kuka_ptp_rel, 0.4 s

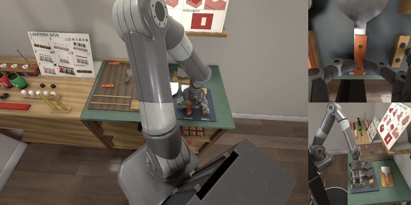R joints 12 32 -59 134 34 42 18, 211 -348 48, -3 -3 -100, -69 -73 5, 15, tips 0 -21 158, 30 106 171, 0 18 160, -30 105 170. Torso joints 734. Base. Head -40 56. Camera -5 111 771, 43 -36 -83, -64 -77 0

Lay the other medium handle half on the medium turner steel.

GRIP(22.0)
SET_thumb({thumb_x 0.0, thumb_y -6.8, thumb_z 1.3})
SET_middle({middle_x 0.0, middle_y 7.0, middle_z 1.1})
